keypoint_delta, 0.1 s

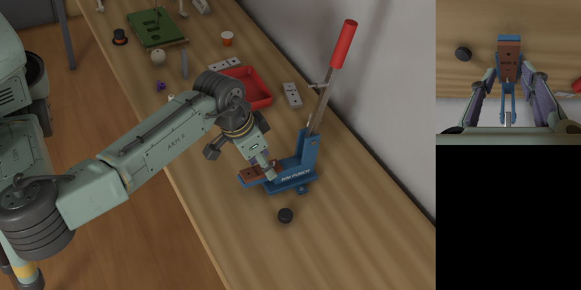R 105 851 787, 39 91 18, -42 0 91, 45. Base. Camera 927, 1 71 70, 100 -1 0

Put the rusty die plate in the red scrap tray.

R500500500483500536517500463
